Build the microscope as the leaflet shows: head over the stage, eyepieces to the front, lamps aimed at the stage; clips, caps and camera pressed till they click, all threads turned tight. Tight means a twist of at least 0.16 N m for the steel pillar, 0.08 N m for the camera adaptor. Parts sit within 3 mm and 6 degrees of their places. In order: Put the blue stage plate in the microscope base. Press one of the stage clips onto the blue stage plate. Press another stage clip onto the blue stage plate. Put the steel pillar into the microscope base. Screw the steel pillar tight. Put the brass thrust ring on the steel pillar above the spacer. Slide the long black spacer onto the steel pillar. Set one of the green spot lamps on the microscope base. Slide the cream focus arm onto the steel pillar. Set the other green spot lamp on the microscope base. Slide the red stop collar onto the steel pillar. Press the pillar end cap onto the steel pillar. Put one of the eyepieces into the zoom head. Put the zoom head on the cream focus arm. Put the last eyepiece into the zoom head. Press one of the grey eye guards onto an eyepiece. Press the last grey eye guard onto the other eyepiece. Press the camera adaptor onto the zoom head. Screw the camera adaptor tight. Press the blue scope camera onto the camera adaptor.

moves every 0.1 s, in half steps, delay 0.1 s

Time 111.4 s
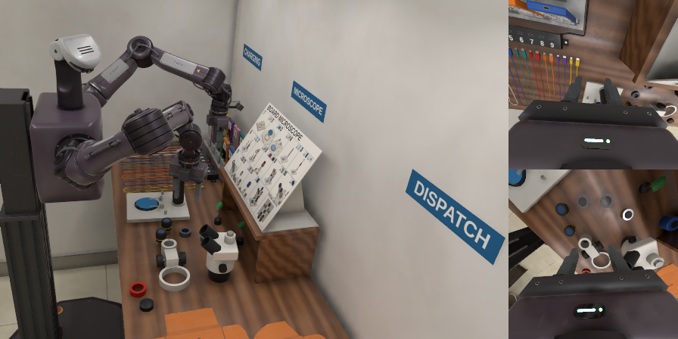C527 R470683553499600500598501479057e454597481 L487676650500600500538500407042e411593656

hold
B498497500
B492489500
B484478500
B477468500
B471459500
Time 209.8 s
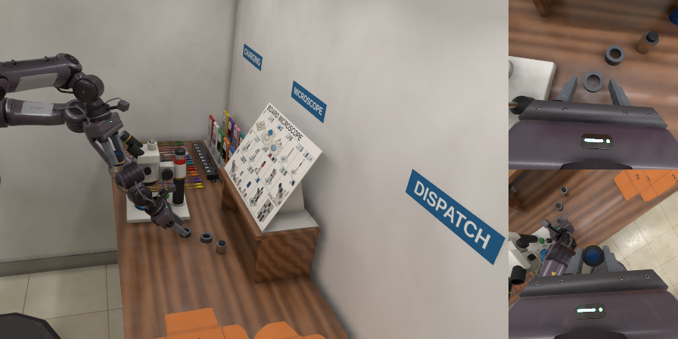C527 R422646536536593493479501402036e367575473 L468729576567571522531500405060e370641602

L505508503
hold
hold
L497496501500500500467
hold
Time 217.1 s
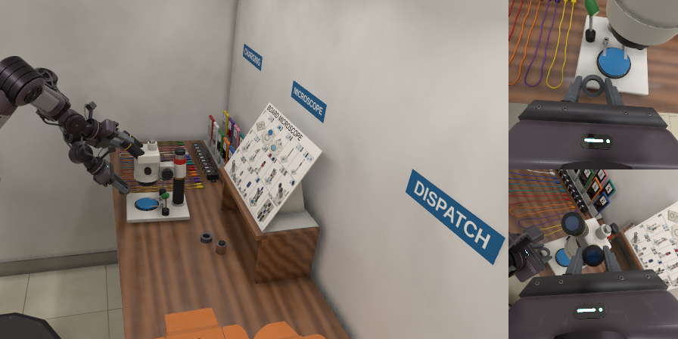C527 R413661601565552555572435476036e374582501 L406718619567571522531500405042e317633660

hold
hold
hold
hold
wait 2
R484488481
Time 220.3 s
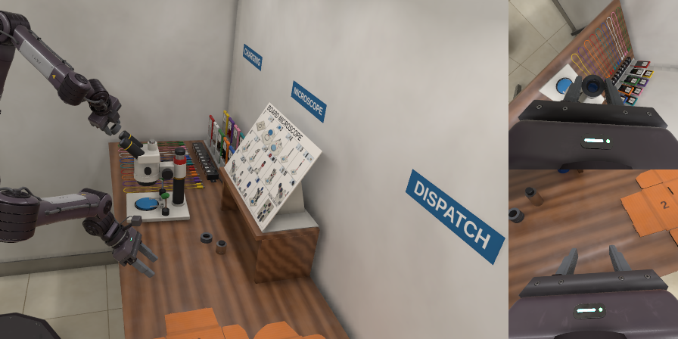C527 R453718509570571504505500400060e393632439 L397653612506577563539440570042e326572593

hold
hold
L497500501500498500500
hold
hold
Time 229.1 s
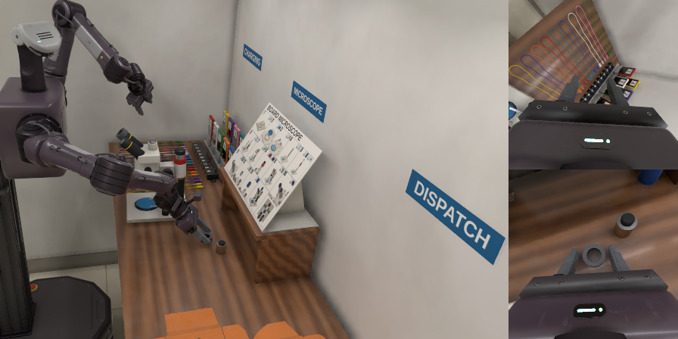C527 R490731571570571504505500400043e425639504 L412654675507578562540440570054e346569662

hold
hold
hold
R497468501 L498502499488500500500
R494436501 L498504496477500502500
R491412506497492501500 L493504496466500505500
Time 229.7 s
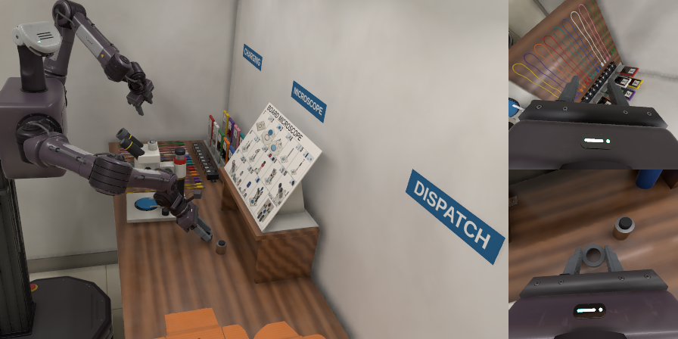C527 R490726571570571504505501400042e425638503 L412654674507581558540445573054e345569664

R486400508496482502500 L494504494457500504500
R465400514495464508500 L495504492455500505500
R444408522492448514500 L497502489455500505500
R429418527487438513500e457474459 L497500489457500504500e496536571
R421424529484428514500e462476467 L496502491462500505500e499536563
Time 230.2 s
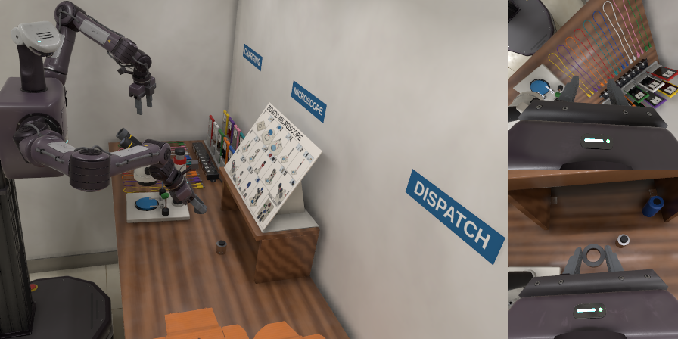C527 R479699575559577524543496410042e413629490 L412655671502599517542484589054e339576686

R415426530481420512500e470480477 L496502495470500503500
R411428529478416510500e483476489 L498500496480500502500
R409430528475412506500e495468504 L498498496489500503500
R413432526475410503500
R414432524475410499500 L497500501
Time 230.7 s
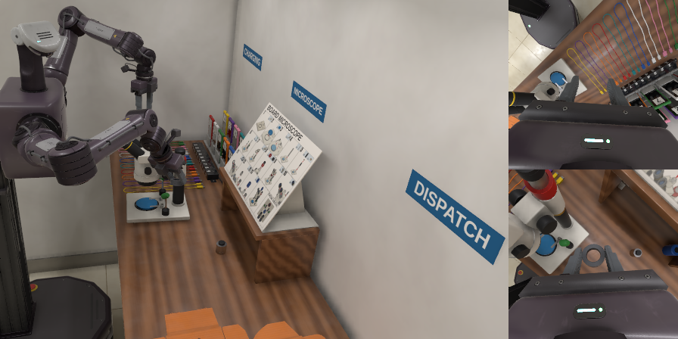C527 R457681582529587540592487463042e408624486 L412655670499600500542501591054e338580693

R415430523475408494500
R415430523477408488500e507440535
R415430523479410485500e491422537
R415428523483410482500e476416535
R415428523487412480500e474428531
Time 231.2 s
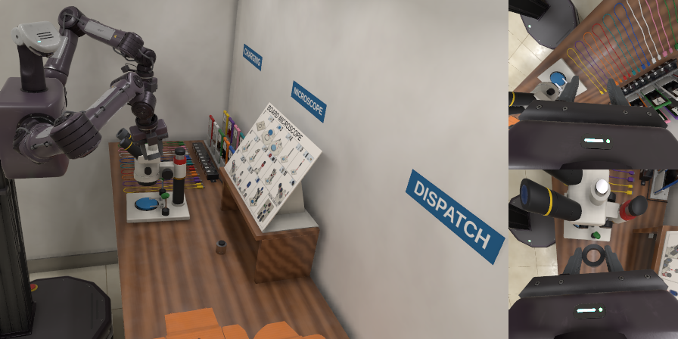C527 R435662588506594534585478548042e408609493 L412656670499600500542500591054e338580693

R415430523491418480500e477444526
R414434524494422480500 L498498499
R409444526497428482500
R408460527501438484500
R421496524502452489500
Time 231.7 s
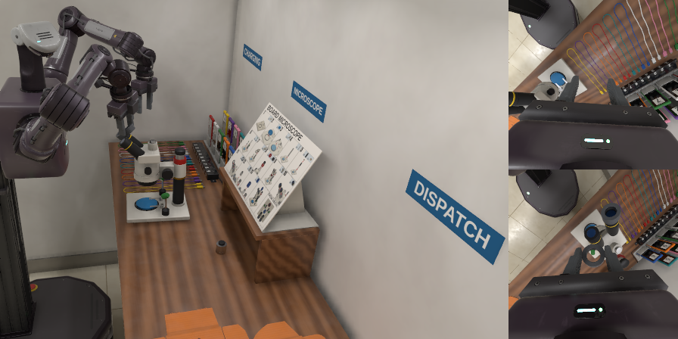C527 R411644594501596529525471592042e401594499 L412655670499600500542500591054e338580693

R441534520501466494500
R467550512502482497500
R488546504
R496528500
hold
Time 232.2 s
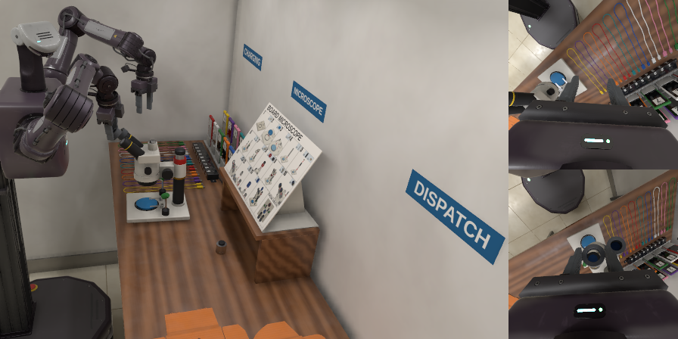C527 R401653598500595530504470595042e403595500 L412655670499600500542500591054e339580693

hold
hold
hold
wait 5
R498500499
L498500496
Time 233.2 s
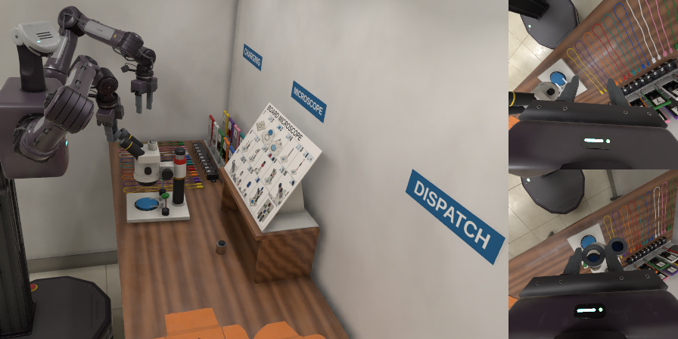C527 R400654598500595531504469595042e403595499 L412655670499600500542500591054e338580693

R499500497
hold
L498498499
hold
R503504499502498501500
R514512500503496502500
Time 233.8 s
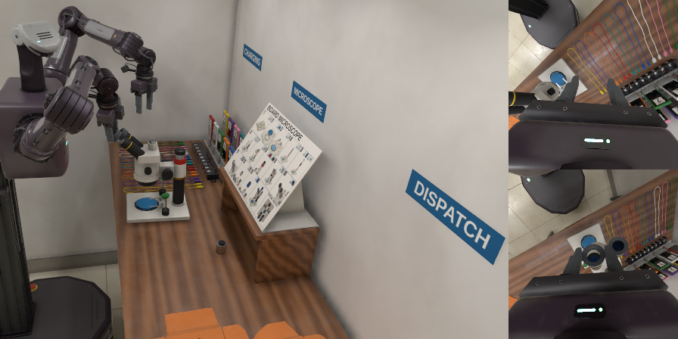C527 R401654598500595531504469595042e403596499 L412655670499600500542500591054e339580693

R521516501503496502500
R518516502
R512512503
R510512504
R511514505
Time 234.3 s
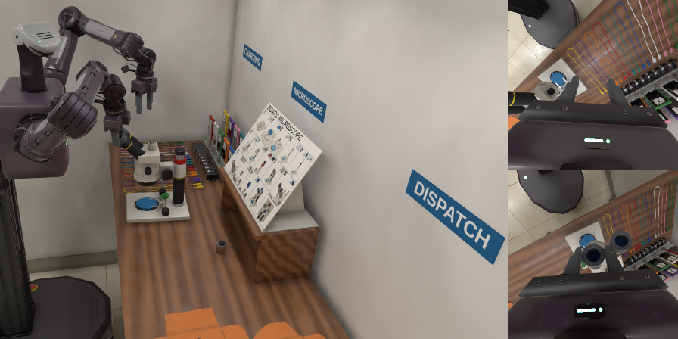C527 R405658598497595532502468595042e405598499 L412656670499600500542500591054e339580693

R513514506
R514516504
hold
hold
hold
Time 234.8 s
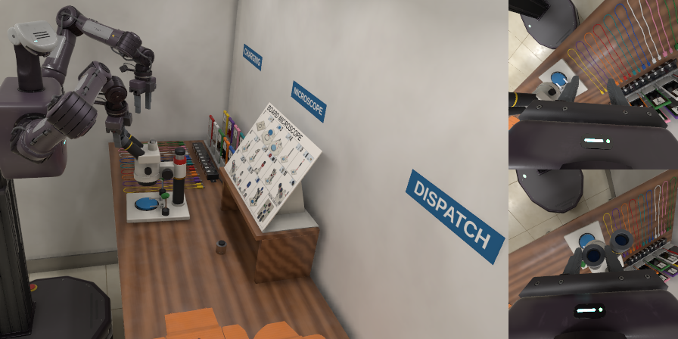C527 R407659598497595532502468595042e407599500 L411655670499600500542500591054e339580692

hold
R503508502
R498502499501500498513
R496500500
hold
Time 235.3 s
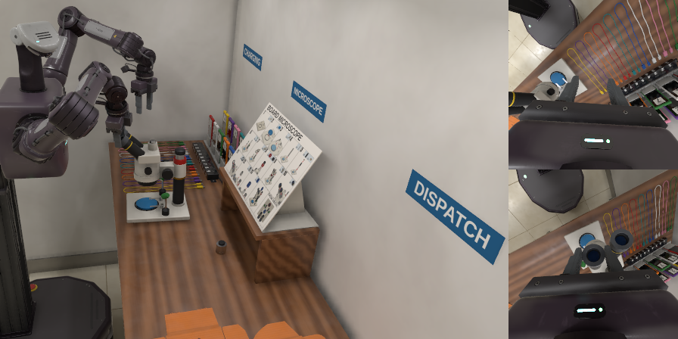C527 R407659598497595532502468595042e406599499 L412656670499600500542500591054e339580692

hold
hold
R498500499
hold
hold
hold
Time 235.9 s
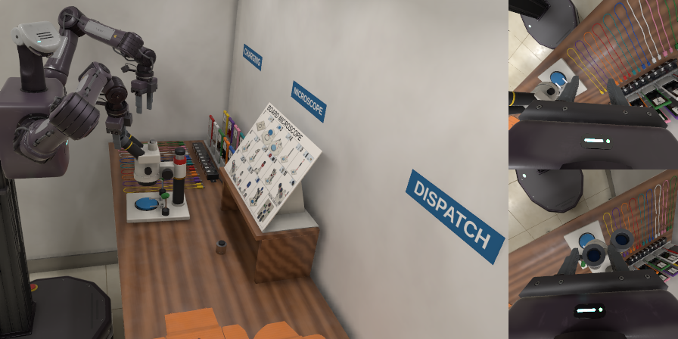C527 R407659598498594533502467595055e406599499 L412655670499600500542500591054e339580693

hold
R499474490
R507452481499504502500
R531464472495520504500
R559490466491538506500
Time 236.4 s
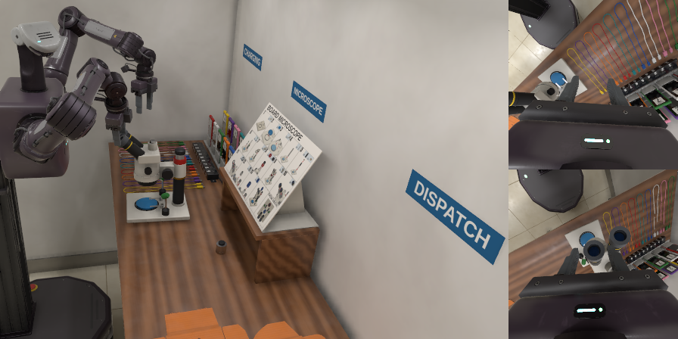C527 R407654596498595533503467595055e404599497 L412655670499600500542500591054e339580693

R577520468488562509500e506492513
R583546472485580509500e504480524
R579554476484588507500e509480531
R569554480486590503500e509476539
R564552481489592498500e514478542
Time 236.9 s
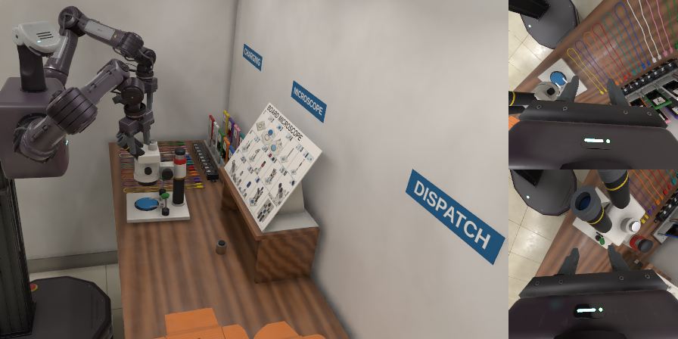C527 R428660588506598520560480578055e405596501 L412656670499600500542500591054e339580693

R561548481492592495500e523490543
R560548483494592494500e529498544
R559546485496590491500e521488549
R556544483500590486500e519488549
R554542482502590482500e525500546
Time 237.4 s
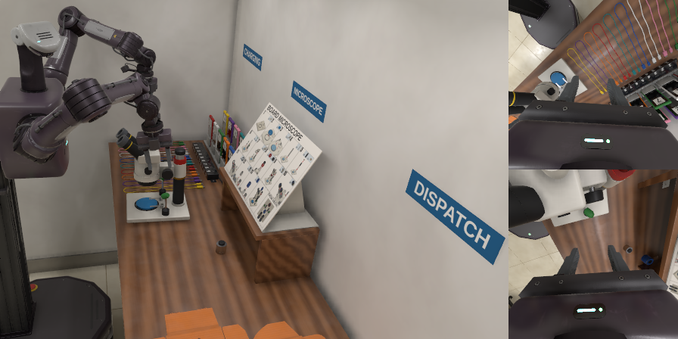C527 R445674583519598501598481504055e410592513 L412655670499600500542500591054e339580693

R554542482504590479500e531512548
R556544483506588475500e533518549
R556544483507586474500e534522547
R554544482511586471500e527514552
R555544480514584466500e522510556
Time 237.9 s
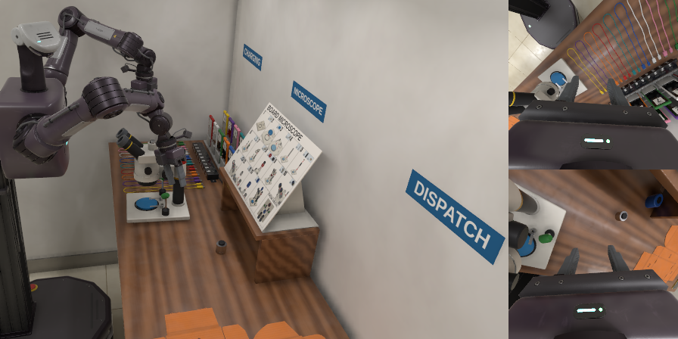C527 R461686578531593482562466429055e418595525 L412655670499600500542500591054e338580693

R556544478514582462500e527524552
R557548477517580461500e533540546
R559552473519580458500
R564558469520576456500
R565564467521570454500
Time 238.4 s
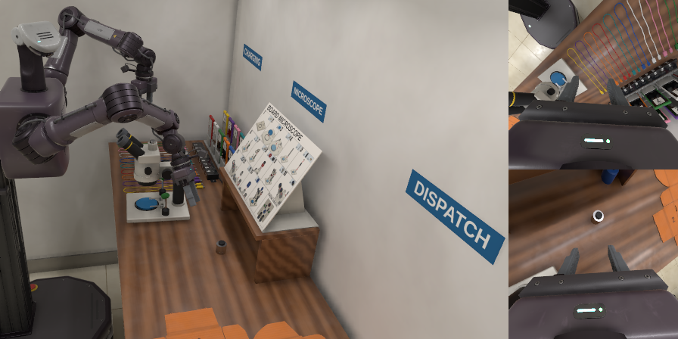C527 R478700572542584466480472406055e426603538 L412655670499600500542500591054e338580693

R561566463519560458500
R554564463516544467500
R542552467509524482500
R528538475
R513518487
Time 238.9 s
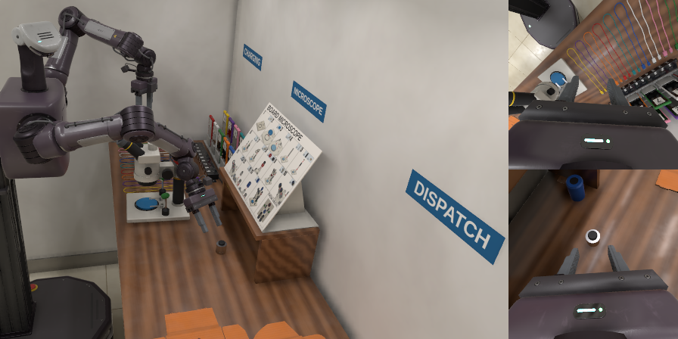C527 R494718563549575455433499426055e433619544 L412655670499600500542500591054e338580693

R500504496
hold
hold
R509512489501500498500e506524490
R523528479e510542480
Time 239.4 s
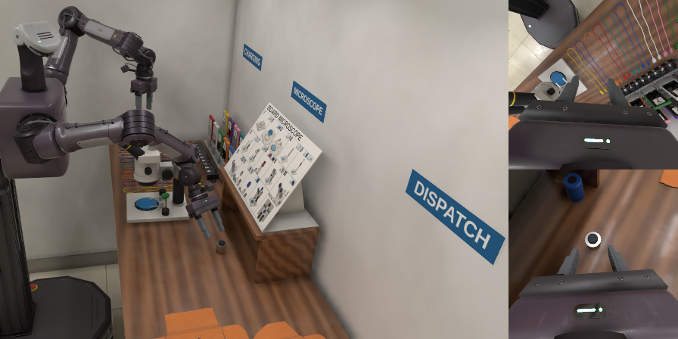C527 R496720561549575455433500426055e434623542 L411655670499600500542500591054e338580693

R526534474e511548483
R522532476e508546484
R516528482e504538486
R513520487e501532487
R507508493
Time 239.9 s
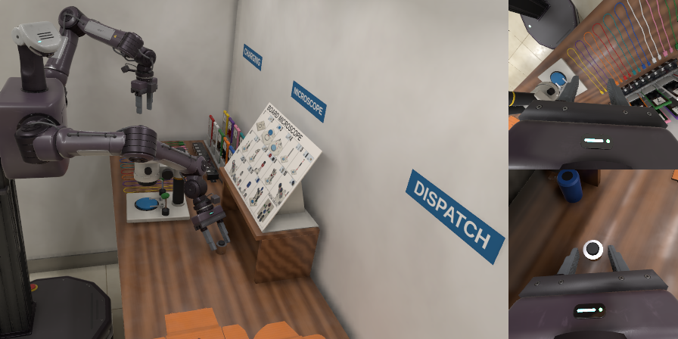C527 R502729555549575455433500426055e435632538 L412656670499600500542500591054e338580693

R499502497
hold
R497498501500498500465
hold
hold
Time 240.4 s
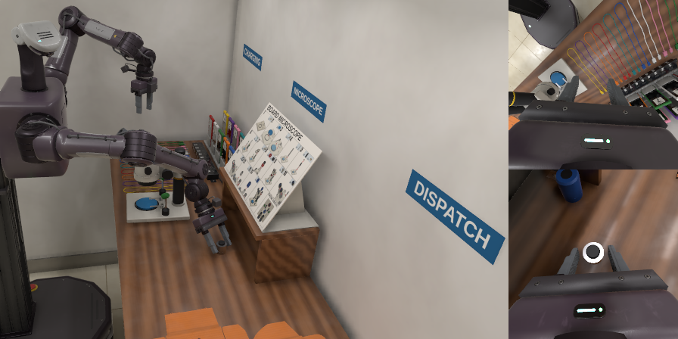C527 R503730555550575456433500426055e436634536 L412655670499600500542500591054e338580693

hold
hold
hold
hold
hold
